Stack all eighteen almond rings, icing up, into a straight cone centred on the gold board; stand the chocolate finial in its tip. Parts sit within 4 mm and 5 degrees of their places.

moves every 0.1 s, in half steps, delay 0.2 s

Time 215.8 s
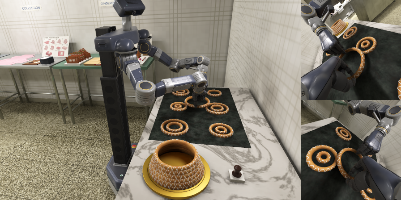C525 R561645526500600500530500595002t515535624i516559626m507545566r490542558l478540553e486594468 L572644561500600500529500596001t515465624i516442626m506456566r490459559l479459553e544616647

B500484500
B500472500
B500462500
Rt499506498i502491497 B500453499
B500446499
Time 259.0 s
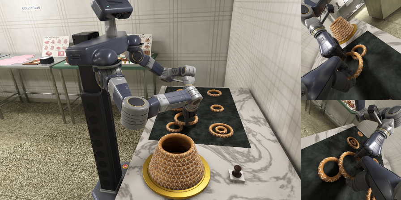C525 R538645478501600500513499599001t516535624i516559626m507544566r490541558l478541553e479584404 L542645507500600501513499599002t515466624i516442626m507456565r490459558l479459553e522619600

R473476401500506502500t499504499i502491497m500501499r500501500 L479476400500506498500e540470413
R473456410498506500500 L479456408498506498500i501509497e536460416
R475438419498504500500 L479436419498504500500
R478422431498504500500 L482422430500504500500
R480414439498504500500 L484414438500504498500
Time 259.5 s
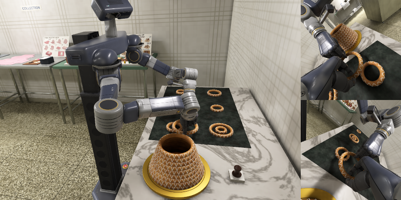C525 R531637448501600501519499598002t515535624i516559626m507545565r490542558l478541553e458581397 L536638477500600500519500598002t515466624i516442626m507456565r490459558l479459553e534611577

R478416439498504502500 L482414438498504498500
R476424432500504502500e472464496 L481422433498504500500
R472442420500504500500 L475440419500504500500
R467462409498504500500e469480501 L473458408500504500500e485450409
R466480403498504502500e474488502 L470478402500504500500e475456407
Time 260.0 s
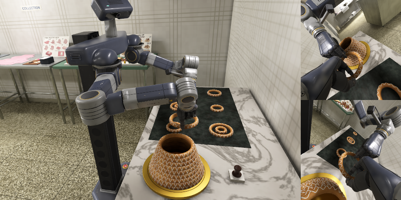C525 R525616429501600500523499597002t515535624i516559626m507545565r490542558l478541553e447572395 L531616458500600500523500597002t515466624i516442626m507456565r490459558l479459553e539596556

R463494402500504502500e478496501 L467492401500504500500e463464408
R464502404500504500500e482500502 L466502403500504498500e451472411
R463502410498504500500e490500500 L465502410498504498500e446472414
R467502428e498500500 L471500427e449472430
R476500448e504502499 L480500447
